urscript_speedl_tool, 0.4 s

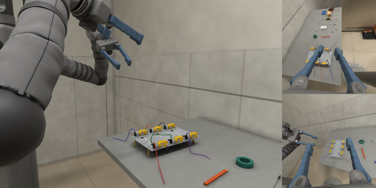R -60 -76 657, 51 35 79, 79 17 -59, 124. L -78 13 873, 57 61 -56, -81 27 -52, 41. Camera 402, 0 17 99, 100 0 0

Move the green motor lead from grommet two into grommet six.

speedl(in_tool([0.000, 0.000, 0.000, 0.00, 0.00, 0.00]), a=5) # right
rq_move(0) # right
speedl(in_tool([-0.094, 0.008, 0.202, 0.14, -0.29, -0.42]), a=5) # left
rq_move(219) # left
